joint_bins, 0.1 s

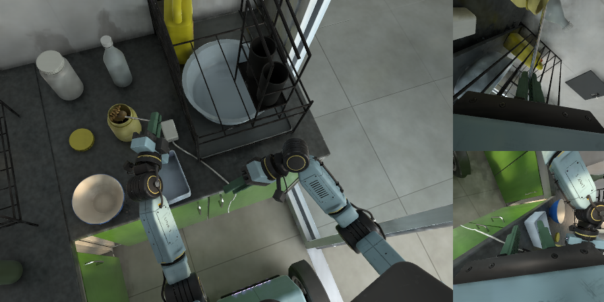R joints 38 6 -27 91 69 -89 47, 464 35 891, -4 80 -60, 6 60 80, 36. L joints 38 0 3 76 -139 40 77, 716 179 945, 92 -38 -13, 27 36 89, 5. Torso joints 220. Camera 287 173 1824, 29 -16 -94, -33 -94 6

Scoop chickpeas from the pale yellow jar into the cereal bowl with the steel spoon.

128 128 128 128 128 128 128 83 128 127 128 130 125 130 131 0 128
